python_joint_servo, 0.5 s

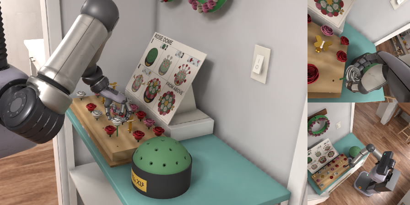R joints 137 -5 48 109 -76 -69 139, 429 31 992, 0 0 -100, 70 -71 0, 35, tips 13 14 104, 20 61 105, 5 63 105, -8 34 50. Torso joints 801. Base. Camera -210 -841 1503, 62 68 -39, 75 -67 3
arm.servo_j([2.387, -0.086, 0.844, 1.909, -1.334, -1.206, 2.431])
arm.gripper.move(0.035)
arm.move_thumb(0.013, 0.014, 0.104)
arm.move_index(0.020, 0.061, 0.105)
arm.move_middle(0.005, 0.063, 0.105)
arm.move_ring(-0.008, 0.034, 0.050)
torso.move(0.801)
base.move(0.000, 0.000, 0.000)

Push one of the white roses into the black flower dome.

arm.servo_j([2.422, -0.013, 0.872, 1.923, -1.318, -1.230, 2.344])
arm.gripper.move(0.020)
arm.move_thumb(0.014, 0.022, 0.103)
arm.move_index(0.019, 0.058, 0.105)
arm.move_middle(0.005, 0.059, 0.104)
arm.move_ring(-0.008, 0.035, 0.048)
